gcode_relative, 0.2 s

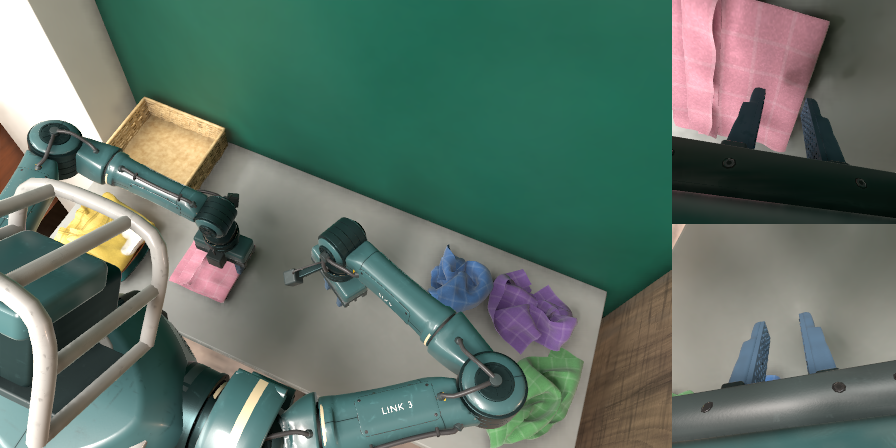R 361 -219 939, 0 0 -100, 56 83 0, 30. L 374 27 820, 0 0 -100, 1 -100 0, 36. Base. Camera -15 -329 1911, 46 15 -88, 39 -92 5

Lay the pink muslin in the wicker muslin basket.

T2 G91 G1 X-0.2 Y0.1 Z-10.6
